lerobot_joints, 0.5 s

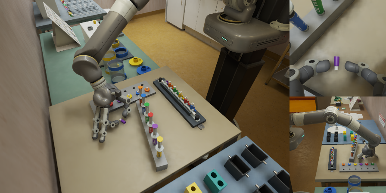R joints 4 73 17 59 -11 77 -56, 689 173 18, -27 42 -87, 85 53 0, 30, tips 0 -28 158, 30 125 157, 0 25 161, -30 124 157. Torso joints 869. Base. Camera 727 634 599, -22 -68 -70, -94 34 -4
{"j1.pos": 3.6, "j2.pos": 72.6, "j3.pos": 16.6, "j4.pos": 58.6, "j5.pos": -10.7, "j6.pos": 76.8, "j7.pos": -56.1, "grip.pos": 20, "thumb_x.pos": 0.0, "thumb_y.pos": -27.9, "thumb_z.pos": 158.2, "index_x.pos": 30.3, "index_y.pos": 125.0, "index_z.pos": 156.7, "middle_x.pos": 0.0, "middle_y.pos": 25.2, "middle_z.pos": 160.6, "ring_x.pos": -30.3, "ring_y.pos": 124.5, "ring_z.pos": 156.7, "t1.pos": 869.3, "forward.pos": 0.0, "left.pos": 0.0, "turn_left.pos": 0.0}

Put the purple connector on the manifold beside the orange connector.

{"j1.pos": 3.1, "j2.pos": 73.6, "j3.pos": 16.7, "j4.pos": 58.8, "j5.pos": -10.1, "j6.pos": 75.1, "j7.pos": -55.4, "grip.pos": 20, "thumb_x.pos": 0.0, "thumb_y.pos": -28.5, "thumb_z.pos": 158.2, "index_x.pos": 30.3, "index_y.pos": 124.4, "index_z.pos": 156.8, "middle_x.pos": 0.0, "middle_y.pos": 25.3, "middle_z.pos": 160.5, "ring_x.pos": -30.3, "ring_y.pos": 123.5, "ring_z.pos": 157.7, "t1.pos": 869.1, "forward.pos": -0.2, "left.pos": 0.0, "turn_left.pos": 0.0}
